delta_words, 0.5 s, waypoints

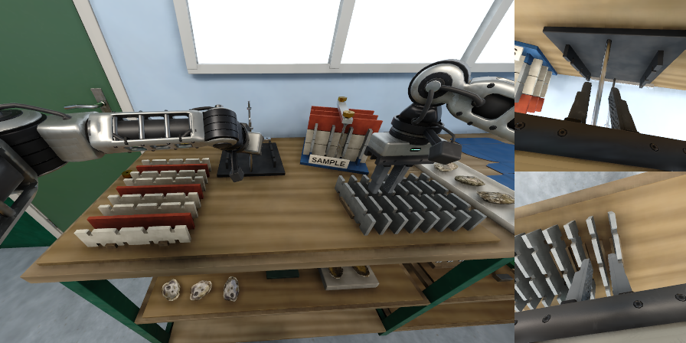R 279 251 293, 0 100 0, -100 0 -5, 24. L -24 248 462, 21 62 76, -97 0 26, 26. Base. Head 10 36. Camera 1213, 0 58 81, 100 0 0

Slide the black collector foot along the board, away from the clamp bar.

R down 1 away 1 tipaway 0 L right 6 down 18 away 22 tipaway 0 E500500
